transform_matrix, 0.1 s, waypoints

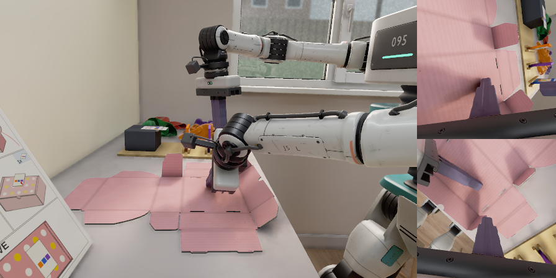R 525 -106 113, -11 -2 -99, 61 -79 -6, 0. L 551 -30 17, 15 -76 -63, -1 -64 77, 0. Camera 584 652 277, -3 -98 -21, -100 3 3
right matrix: 0.784 0.610 -0.114 0.525 0.613 -0.790 -0.018 -0.106 -0.101 -0.056 -0.993 0.113; gripper: 0.000
left matrix: 0.989 -0.011 0.147 0.551 0.106 -0.640 -0.761 -0.030 0.102 0.769 -0.631 0.017; gripper: 0.000

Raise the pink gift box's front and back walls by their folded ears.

right matrix: 0.722 0.682 -0.114 0.538 0.685 -0.729 -0.020 -0.106 -0.097 -0.063 -0.993 0.111; gripper: 0.040
left matrix: 0.990 -0.006 0.141 0.549 0.101 -0.665 -0.740 -0.026 0.098 0.747 -0.657 0.001
